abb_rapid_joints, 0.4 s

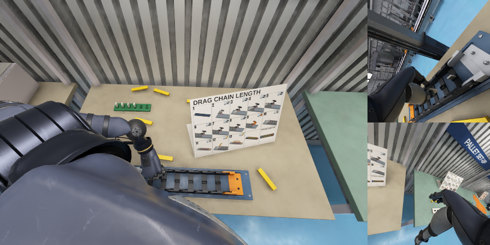R joints 79 98 -69 120 -98 65 -155, 441 -440 422, 0 0 -100, 100 0 0, 96, tips 15 -12 123, 21 106 124, 4 106 125, -13 107 122, -28 104 102. L joints -16 66 -36 123 85 -57 -127, 183 202 87, 23 -33 -91, 82 57 0, 0, tips 15 -41 124, 16 -55 125, 6 -46 63, -10 -42 56, -22 -42 51. Torso joints 916. Base. Camera 107 36 752, 43 28 -86, 55 -84 0
T_ROB_R: MoveAbsJ [79.3,97.7,-68.7,119.6,-98.3,64.6,-155.1], vmax, fine, tool0;
T_ROB_R: g_MoveTo 96.0;
T_ROB_R: Set_thumb [15.0,-12.1,123.1];
T_ROB_R: Set_index [21.1,105.7,124.2];
T_ROB_R: Set_middle [4.0,106.3,125.3];
T_ROB_R: Set_ring [-12.5,106.7,121.6];
T_ROB_R: Set_little [-28.2,104.4,102.2];
T_ROB_L: MoveAbsJ [-16.3,65.5,-35.9,123.1,84.7,-57.3,-127.4], vmax, fine, tool0;
T_ROB_L: g_MoveTo 0.0;
T_ROB_L: Set_thumb [15.0,-40.5,124.5];
T_ROB_L: Set_index [16.1,-55.2,125.4];
T_ROB_L: Set_middle [6.4,-45.6,62.7];
T_ROB_L: Set_ring [-10.0,-42.4,56.1];
T_ROB_L: Set_little [-21.8,-42.0,51.0];
Set_torso [916.5];
Set_base [0.0,0.0,0.0];

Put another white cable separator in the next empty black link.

T_ROB_R: MoveAbsJ [79.3,97.8,-68.7,119.6,-98.2,64.5,-155.1], vmax, fine, tool0;
T_ROB_R: Set_thumb [14.9,-12.0,123.1];
T_ROB_L: MoveAbsJ [-14.0,60.4,-39.8,120.6,80.3,-60.8,-128.9], vmax, fine, tool0;
T_ROB_L: Set_thumb [16.8,-53.8,119.6];
T_ROB_L: Set_index [18.1,-43.1,120.8];
T_ROB_L: Set_middle [6.3,-44.7,63.3];
T_ROB_L: Set_ring [-10.4,-41.9,56.6];
T_ROB_L: Set_little [-21.5,-42.1,51.1];
Set_base [0.1,0.1,0.0];
